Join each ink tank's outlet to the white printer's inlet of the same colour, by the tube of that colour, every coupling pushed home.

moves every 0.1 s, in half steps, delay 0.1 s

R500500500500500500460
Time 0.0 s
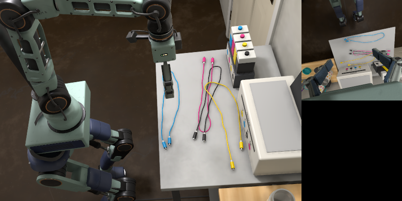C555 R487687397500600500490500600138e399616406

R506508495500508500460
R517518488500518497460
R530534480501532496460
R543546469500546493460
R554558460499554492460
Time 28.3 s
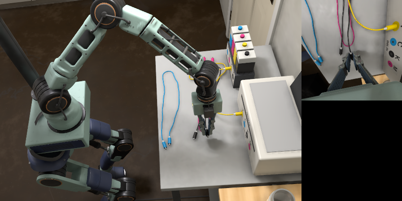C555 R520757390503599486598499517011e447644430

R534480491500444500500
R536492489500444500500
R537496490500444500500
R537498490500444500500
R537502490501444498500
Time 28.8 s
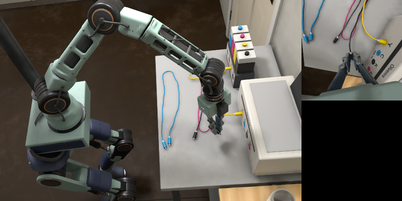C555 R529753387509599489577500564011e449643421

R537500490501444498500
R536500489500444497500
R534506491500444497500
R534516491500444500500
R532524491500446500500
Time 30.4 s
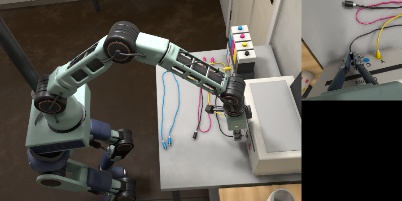C555 R546759383516599500498500600011e458651404

R513498500500500497500
R516502499
R516502502
R519498501501500498500
R520496500501500496500
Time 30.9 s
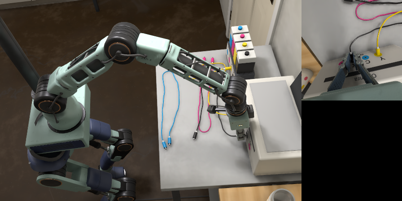C555 R549759383517599500498500600011e460654403

R523496499499500492500
R522494501500500490500
R526494502500500490500
R529494501
hold
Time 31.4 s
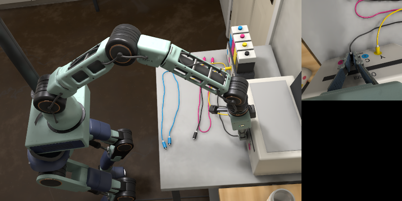C555 R550759383518598501497500600011e461654403

hold
R512496501499500494500
R499498502500500500500
R496500502
hold
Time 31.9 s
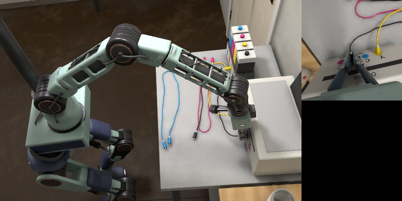C555 R550759383517598501497500600011e460654403

hold
R497500500500500500518
hold
hold
hold
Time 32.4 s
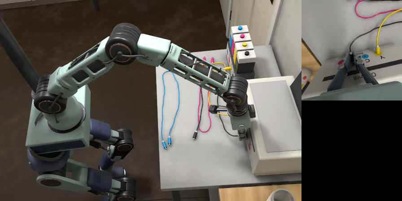C555 R549759384518598500498500600024e460653403

hold
hold
R500496500
R499480502500502500500
R494464501500508500500
R486462502500520500500
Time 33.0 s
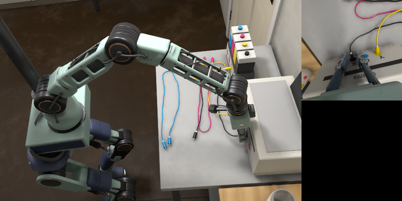C555 R549757384518598500499500600029e458651404

R475474504500534500500
R464486505500546500500
R457492508500554500500
R453496510499558502500e476480552
R454500511499558502500e477484555
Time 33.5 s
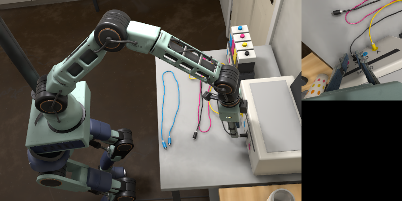C555 R540751385518598494537499593029e452644414

R453502513499558502500
R454500511500558500500
R457500511498556499500
R457502511497558500500
R456500512499558502500
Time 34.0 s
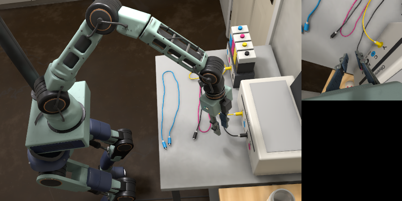C555 R528751388513598485579499561029e446641426

R454500511499558502500
R456500509499558502500
R457502511499558502500
R454506511499558502500
R457508511499556502500
